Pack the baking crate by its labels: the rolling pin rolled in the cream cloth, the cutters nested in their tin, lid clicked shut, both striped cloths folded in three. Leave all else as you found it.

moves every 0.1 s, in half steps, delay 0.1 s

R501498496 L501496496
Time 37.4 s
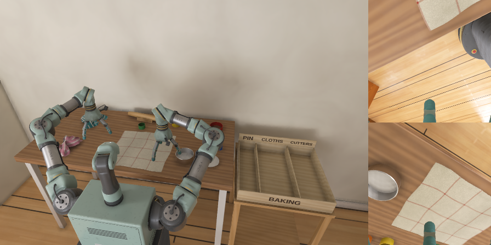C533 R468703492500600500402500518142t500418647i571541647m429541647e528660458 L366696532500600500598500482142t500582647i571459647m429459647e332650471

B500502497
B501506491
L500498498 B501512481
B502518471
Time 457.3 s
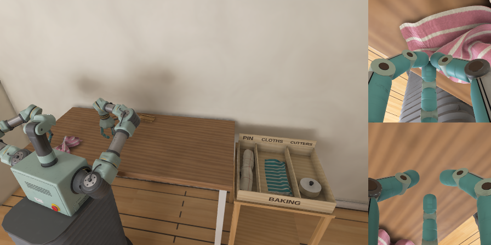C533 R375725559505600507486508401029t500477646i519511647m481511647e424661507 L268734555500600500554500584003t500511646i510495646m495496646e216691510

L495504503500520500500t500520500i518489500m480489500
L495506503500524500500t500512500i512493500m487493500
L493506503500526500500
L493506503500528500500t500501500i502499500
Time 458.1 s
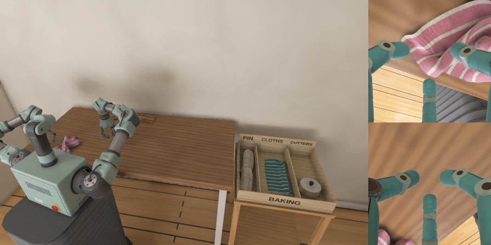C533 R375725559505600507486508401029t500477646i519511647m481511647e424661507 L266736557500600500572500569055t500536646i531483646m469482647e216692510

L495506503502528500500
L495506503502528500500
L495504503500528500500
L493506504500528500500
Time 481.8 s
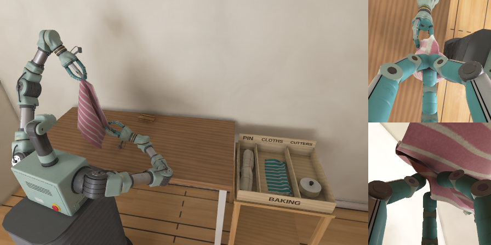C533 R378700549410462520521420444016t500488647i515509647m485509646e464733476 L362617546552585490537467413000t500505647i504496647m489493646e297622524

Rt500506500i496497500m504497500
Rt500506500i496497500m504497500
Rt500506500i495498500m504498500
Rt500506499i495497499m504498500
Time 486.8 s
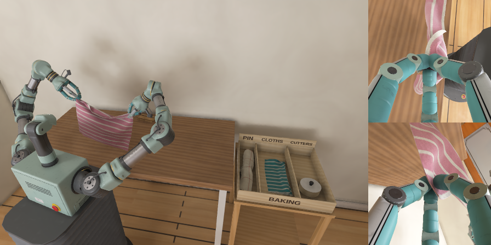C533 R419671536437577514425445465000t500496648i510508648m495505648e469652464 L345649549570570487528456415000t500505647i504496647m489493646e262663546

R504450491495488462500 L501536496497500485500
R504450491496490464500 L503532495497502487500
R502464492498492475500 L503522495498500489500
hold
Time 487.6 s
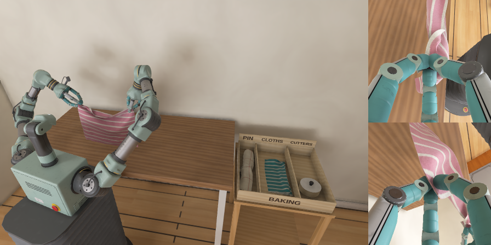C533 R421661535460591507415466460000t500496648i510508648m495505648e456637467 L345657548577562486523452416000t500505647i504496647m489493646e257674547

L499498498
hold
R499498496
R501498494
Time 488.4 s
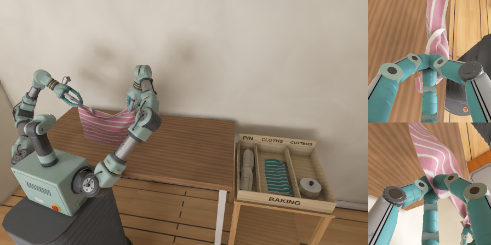C533 R421661535460591507415466460000t500496648i510508648m495505648e456637467 L345657548577562486523452416000t500505647i504496647m489493646e257674547

hold
R501482494499498487500 L501510496499500496500
R502466492496494474500 L503522495498500491500
R500452492496490464500 L506532493497500487500
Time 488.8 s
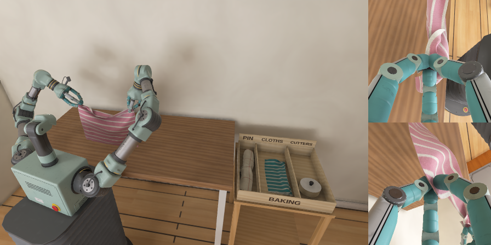C533 R422661535461592507415467460000t500496648i510508648m495505648e455636467 L345657548577562486523452416000t500505647i504496647m489493646e257675547

R498450491495488462500 L504534493497500485500
R497452493497488462500 L506532493497500485500
R499454494497488462500 L508532492497500485500
R497454493498486465500 L512530491497502485500
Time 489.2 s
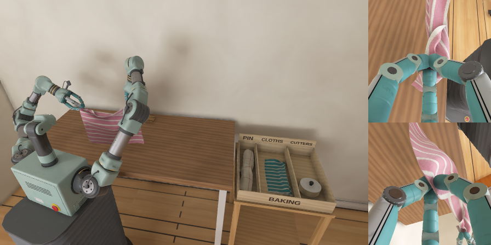C533 R422654534481598502412484455000t500496648i510508648m495505648e442627469 L346663548582555485519449416000t500505647i504496647m489494646e253683547

R497456493500482467500 L512530491497500485500
R497458493503476470500 L517530490497500485500
R497460493505472470500 L519528488497500485500
R497460493506470473500 L526528486497502487500
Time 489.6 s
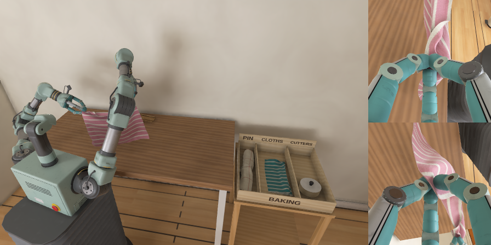C533 R422646533500600501416501446000t500496648i510508648m495505648e428620470 L348668547586548484515446417000t500505647i504496647m489494646e250691546

R499460494506470473500 L528526486497500487500
R499462496506470473500 L530526485497500487500
R499464496506470473500 L530526485497500485500
R495466495506470473500 L531524483497500485500
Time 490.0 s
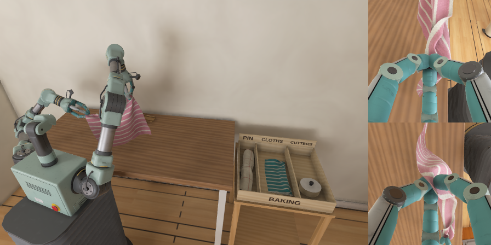C533 R422640533516599506428516433000t500496648i510508648m495505648e420616468 L353673545590540483510443418000t500505647i504496647m489494646e250697546

R496470493506470475500 L533524483497500485500
R497472493506470475500 L533522483499500487500e514540503
R499476494507470477500 L533522483498500489500e517542506
R499478496510468482500 L530520485498500489500e518538504
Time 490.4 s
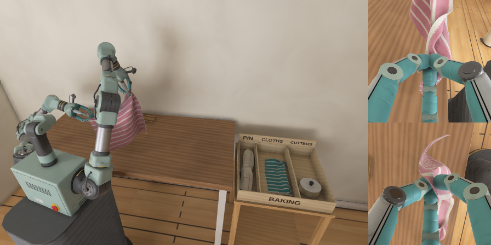C533 R422634533529595514444528422000t500496648i510508648m495505648e417613464 L358678543593532482505442419000t500505647i504496647m489494646e251704546

R497480495511468486500 L528522484498500489500
R497478495511466486500 L528518484498500489500
R495480497511466486500 L529518482498500489500
R497484497511466486500 L529518482498500491500
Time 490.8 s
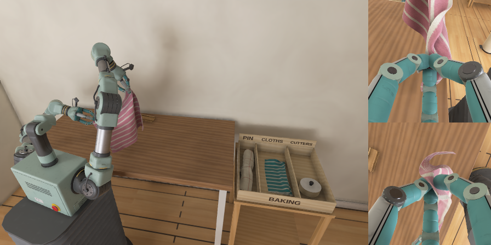C533 R421631533535590525463538415000t500496648i510508648m495505648e419612459 L363681541595526482501441420000t500505647i504496647m489494646e253710546

R494484499511468486500 L529516480498500491500
R497488497511470488500 L529516482498500491500
R497490497509472488500 L525514481498500491500
R497492497508476492500 L520510486499500494500
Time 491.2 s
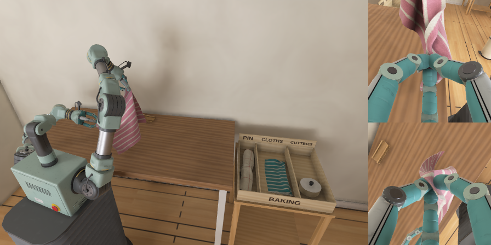C533 R420628534536585538483546413000t500496648i510508648m495505648e424611454 L368684538596521482498440420000t500505647i504496647m489494646e256714547

R497494497506482493500 L515506487499500496500
hold
L505500495500500498500
hold
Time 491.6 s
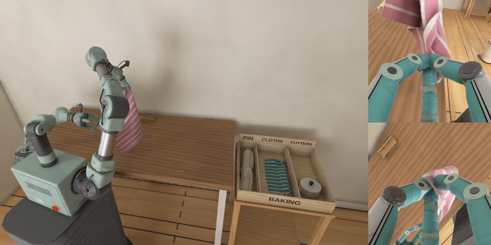C533 R420627534535582545496550413000t500496648i510508648m495505648e427612452 L371686536597517482496439421000t500505647i504496647m489494646e258717547

hold
hold
hold
R503498497
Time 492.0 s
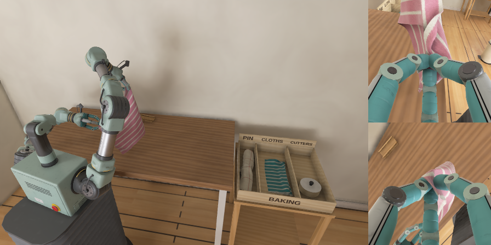C533 R420627534535582545496550413000t500496648i510508648m495505648e427612452 L371686536597517482496439421000t500505647i504496647m489494646e258717547

R505498497 L503496497
hold
hold
hold
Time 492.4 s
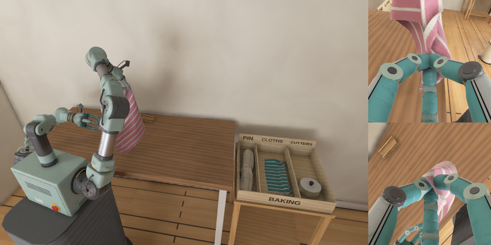C533 R420627534535582545496550413000t500496648i510508648m495505648e428612452 L371686536597517482496439421000t500505647i504496647m489494646e258717547

hold
hold
hold
hold
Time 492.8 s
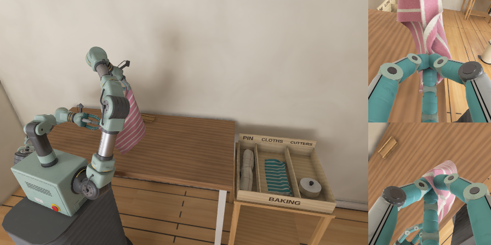C533 R420628534535582545496550413000t500496648i510508648m495505648e428612452 L371686536597517482496439421000t500505647i504496647m489494646e258717547

hold
hold
hold
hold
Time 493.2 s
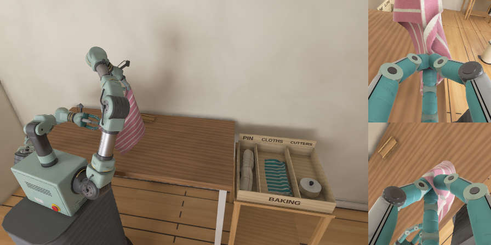C533 R420628534535582545496550413000t500496648i510508648m495505648e428612452 L371686536597517482496439421000t500505647i504496647m489494646e258717547

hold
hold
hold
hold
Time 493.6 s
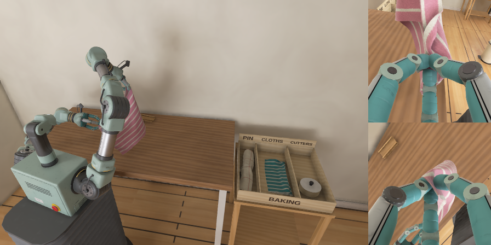C533 R420628534535582545496550413000t500496648i510508648m495505648e428612452 L371686536597517482496439421000t500505647i504496647m489494646e258717547

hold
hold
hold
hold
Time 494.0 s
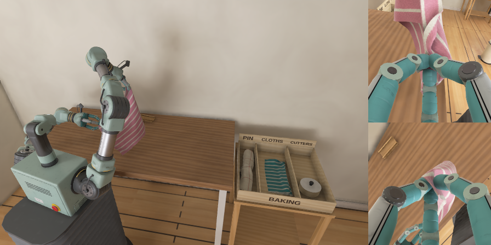C533 R420628534535582545496550413000t500496648i510508648m495505648e428612452 L371686536597517482496439421000t500505647i504496647m489494646e258717547

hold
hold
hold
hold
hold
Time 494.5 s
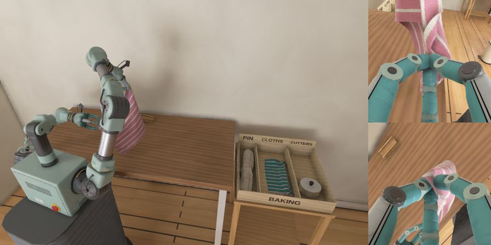C533 R420628534535582545496550413000t500496648i510508648m495505648e428612452 L371686536597517482496439421000t500505647i504496647m489494646e258717547

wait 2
L512504491501500502500
L524512485503498507500
L540522477506498512500
L550528473507496514500
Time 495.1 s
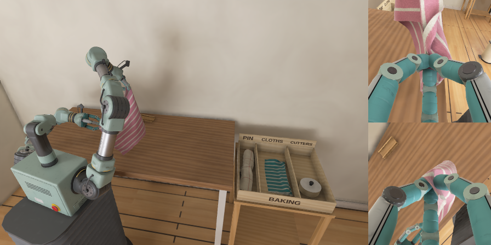C533 R420627534535582545496550413000t500496648i510508648m495505648e428612452 L372687536597518482496440420000t500505647i504496647m489494646e259717548

L554532470509496514500
L556532470509496514500
L554534470508496516500
L554532470508496516500
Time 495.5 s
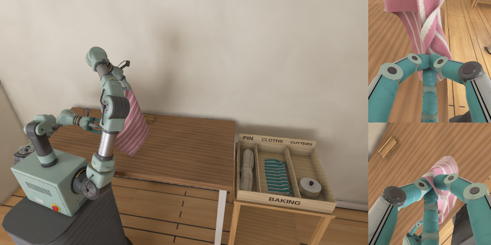C533 R420628534535582545496550413000t500496648i510508648m495505648e428612452 L381693532595527485503443418000t500505647i504496647m489494646e268715552

L554532470508494516500
L554532472509494514500
L545526476507496512500
L533518481506498510500
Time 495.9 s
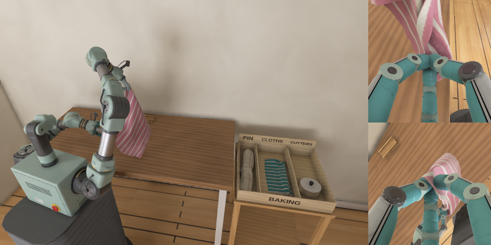C533 R420628534535582545496550413000t500496648i510508648m495505648e428612452 L389698528593535489510447416000t500505647i504496647m489494646e280712556

L517508490
hold
hold
hold
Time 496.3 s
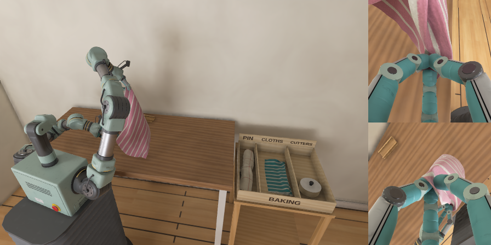C533 R420628534535582545496550413000t500496648i510508648m495505648e428612452 L395702525591540491514450414000t500505647i504496647m489494646e285710557

hold
hold
Li480513485
Lt500493494i489508490m511506492
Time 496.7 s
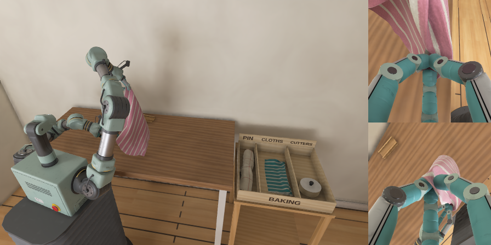C533 R420628534535582545496550413000t500496648i510508648m495505648e428612452 L395702525591540491514450414000t500505647i504496647m489494646e285710557

Lt500511499i507498497m497498498
Lt500519500i519490499m487493500
Lt500518501i521488501m485491502
Lt500514501m489493502
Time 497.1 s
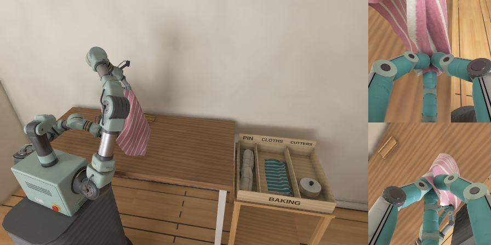C533 R420628534535582545496550413000t500496648i510508648m495505648e428612452 L395702525591540491514450414013t500515646i510494645m486492644e285710557

Li507496501
Lm499499500
hold
L501498496
